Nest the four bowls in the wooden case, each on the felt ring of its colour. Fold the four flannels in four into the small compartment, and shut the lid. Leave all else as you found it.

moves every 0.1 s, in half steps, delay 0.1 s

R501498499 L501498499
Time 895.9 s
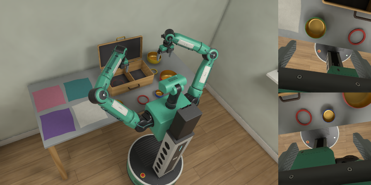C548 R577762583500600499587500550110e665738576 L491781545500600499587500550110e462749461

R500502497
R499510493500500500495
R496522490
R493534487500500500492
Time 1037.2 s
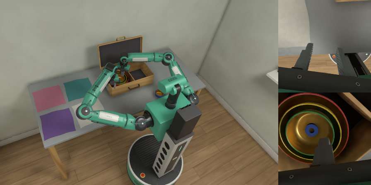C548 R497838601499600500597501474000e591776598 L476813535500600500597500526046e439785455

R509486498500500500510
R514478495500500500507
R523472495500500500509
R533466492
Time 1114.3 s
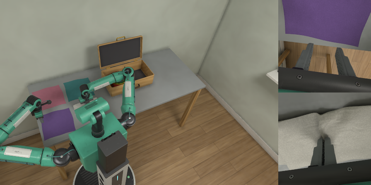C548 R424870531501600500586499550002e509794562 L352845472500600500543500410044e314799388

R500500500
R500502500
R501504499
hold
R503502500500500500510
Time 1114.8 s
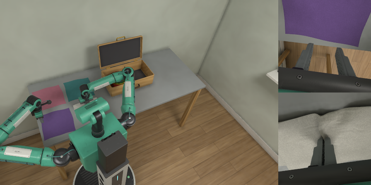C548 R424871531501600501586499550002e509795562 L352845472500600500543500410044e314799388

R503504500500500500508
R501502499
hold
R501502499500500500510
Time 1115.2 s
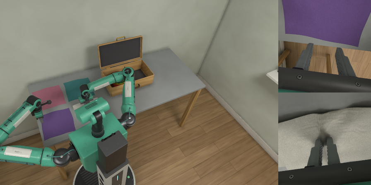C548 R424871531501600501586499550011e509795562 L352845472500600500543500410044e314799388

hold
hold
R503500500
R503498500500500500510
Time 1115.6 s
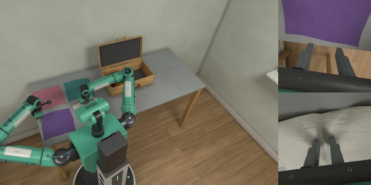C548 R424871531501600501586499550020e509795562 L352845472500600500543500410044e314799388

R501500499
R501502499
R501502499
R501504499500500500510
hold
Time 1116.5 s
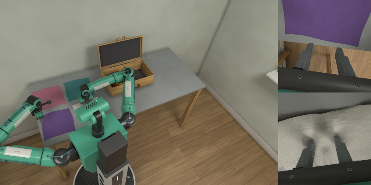C548 R424871531501600501586499550047e509795562 L352845472500600500543500410044e314799388

R501504499
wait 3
R501496499
R501490499500500500503
R501480499
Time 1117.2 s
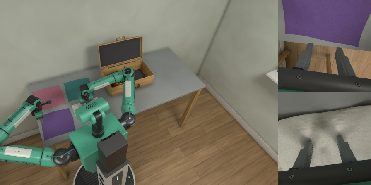C548 R424870531501600501586499550050e509795562 L352845472500600500543500410044e314799388

R501468499
R504454499
R510446502
R520444507
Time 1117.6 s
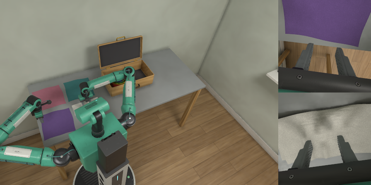C548 R424863531501600501586499550050e510792561 L352845472500600500543500410044e314799388

R531446513500500500504e540480493
R544454519e553484492
R554466521
R554476521
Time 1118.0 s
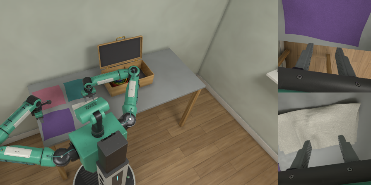C548 R433851535501600500586499550054e523788559 L352845472500600500543500410044e314799388

R551480521
R542484519500502500500
R533488513
R524492508
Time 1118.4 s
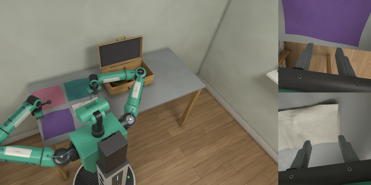C548 R443848539501600500587500550054e534790558 L352845472500600500543500410044e314799388

R515494505
hold
hold
hold
hold
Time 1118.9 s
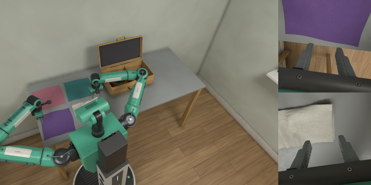C548 R445847540501600500587499550054e536790557 L352845472500600500543500410044e314799388

R501502499
R503508500
R503514503e500502500
R503520506500500500497
R503528506
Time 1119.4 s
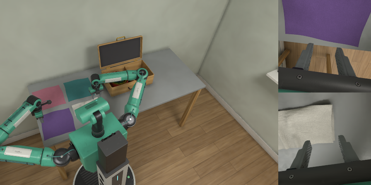C548 R445850540501600500587499550053e536791557 L352845472500600500543500410044e314799388

R504536507500500500497
R504544507
R503548506
R503546503
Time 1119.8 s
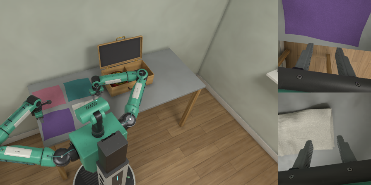C548 R445859542501600500587499550048e536796559 L352845472500600500543500410044e314799388

R503540500e496510504
R501530499
R501524499500500500497
R501516499500500500497
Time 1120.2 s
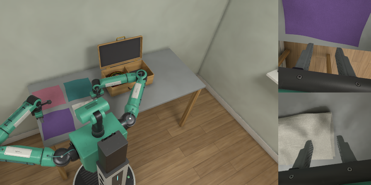C548 R446867543501600500587499550048e535798559 L352845472500600500543500410044e314799388

R501510499
hold
hold
hold
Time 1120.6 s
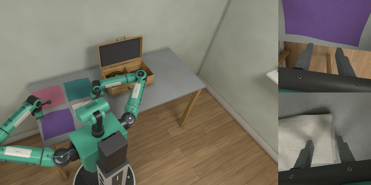C548 R446869543501600500587499550045e535799560 L352845472500600500543500410044e314799388

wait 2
R501500499
R501502499
R501504499
R500504500
R500504500
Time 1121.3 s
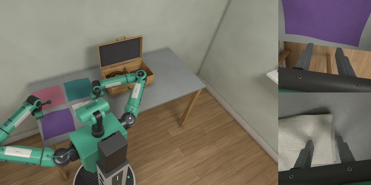C548 R446870543501600500587499550045e535799560 L352845472500600500543500410044e314799388

R501504499
R501504499
R501504499
R500506497
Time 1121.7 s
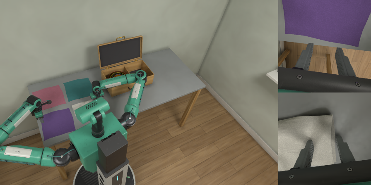C548 R446871543501600500587499550045e535799560 L352845472500600500543500410044e314799388

hold
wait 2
R501504499500500500500
hold
R501504499499500501500
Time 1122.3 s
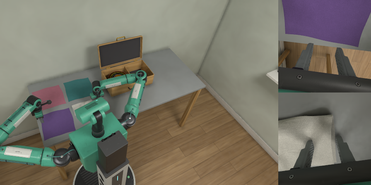C548 R446871543501600500587500550045e535800560 L352845472500600500543500410044e314799388

hold
hold
hold
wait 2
R500504497500500500497
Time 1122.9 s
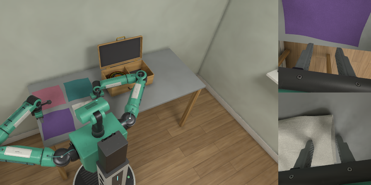C548 R446871543500600499587500550045e536800560 L352845472500600500543500410044e314799388

R499504496
R499504496500500500495
R499504496
R497504497500500500496
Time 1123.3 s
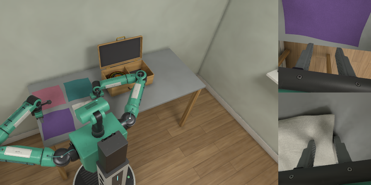C548 R445871542500600500587500550037e535800560 L352845472500600500543500410044e314799388

R496504496
R496504496500500500497
R497504494
R499504496500500500495
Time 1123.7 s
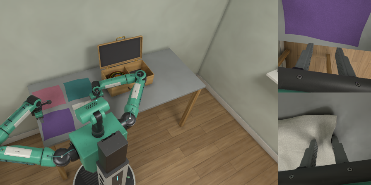C548 R444871542500600500587501549030e534800560 L352845472500600500543500410044e314799388

R496504496
R497504497499500499497
R499504496
R499504496
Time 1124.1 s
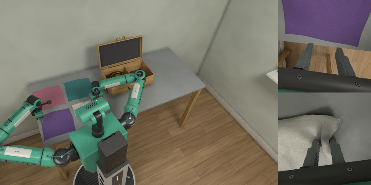C548 R443871541500600499587500549022e533800560 L352845472500600500543500410044e314799388

hold
hold
hold
R500504497500498500496
hold
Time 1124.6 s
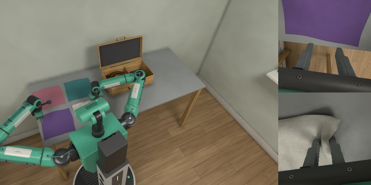C548 R443871541500600499587500549021e533800560 L352845472500600500543500410044e314799388

R497504497501500499496
hold
R497504497500500500496
R496504496
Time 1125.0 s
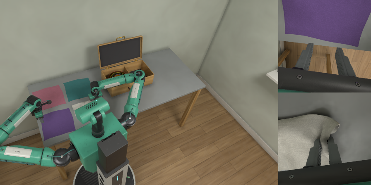C548 R442871541500600500587500550013e532799561 L352845472500600500543500410044e314799388

R496504496500500500493
R496504496500500500493
R497504494500500500494
R499504496500500500494
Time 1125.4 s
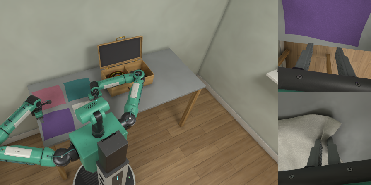C548 R441871540500600500587500550012e531799561 L352845472500600500543500410044e314799388

R500504497500500500494
R501504499
hold
R501498499
R500498497
R497496497
R497490497
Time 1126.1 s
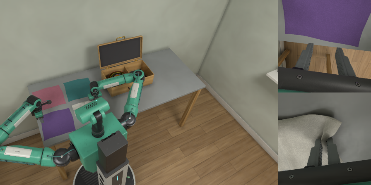C548 R441871540500600500587500550011e530799561 L352845472500600500543500410044e314799388

R496482496
R495476494
R493472493
R492470494
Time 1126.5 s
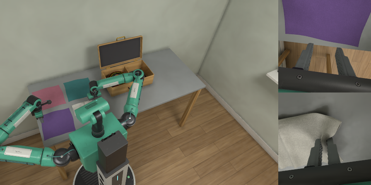C548 R440867539500600500587500550011e529797561 L352845472500600500543500410044e314799388

R492468494
R492468494
R492468494
R493470493
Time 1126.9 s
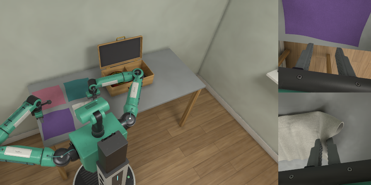C548 R437860538500600500587500550011e527794560 L352845472500600500543500410044e314799388

R495474494
R496480496e492484497
R496486496
R497490497
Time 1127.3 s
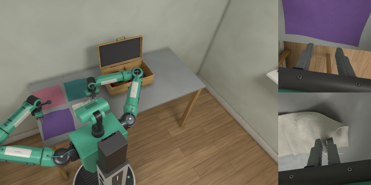C548 R436855537500600500587500550011e526791560 L352845472500600500543500410044e314799388

hold
R501496499
hold
hold
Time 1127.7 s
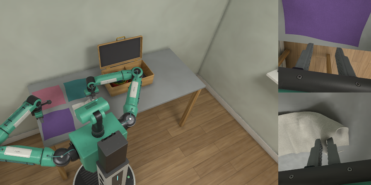C548 R436854537500600500587500550011e526791560 L352845472500600500543500410044e314799388

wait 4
R503500500
R504504502
R506508500
R507512502
R510518505
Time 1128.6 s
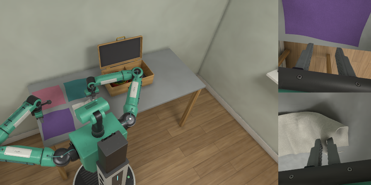C548 R436856537500600500587500550011e527792560 L352845472500600500543500410044e314799388

R511522503
R511522503
R513522505
R513524505
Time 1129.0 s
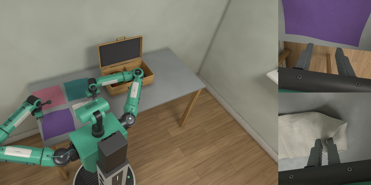C548 R438861538500600500587500550011e529795560 L352845472500600500543500410044e314799388

R513524505
R510524505
R510522505
R508520503
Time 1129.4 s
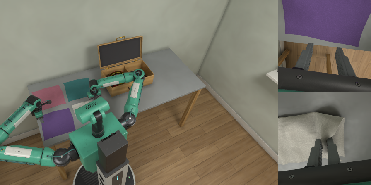C548 R441866540500600499587500550011e531798561 L352845472500600500543500410044e314799388

R507516502
R506510500
R503504500
hold
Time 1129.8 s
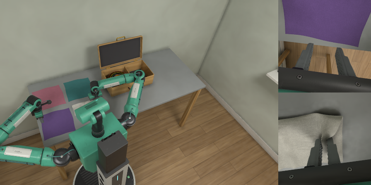C548 R442870540500600500587500550011e532800561 L352845472500600500543500410044e314799388

hold
R501498499500500500510
R506498500500500500509
R508498503500500500516
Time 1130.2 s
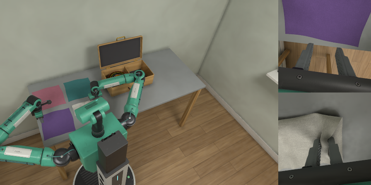C548 R442870540500600499587500550021e532800561 L352845472500600500543500410044e314799388

R513498505e510494496
R514498506500500500521e510496496
R513498505
R513500505500500500510
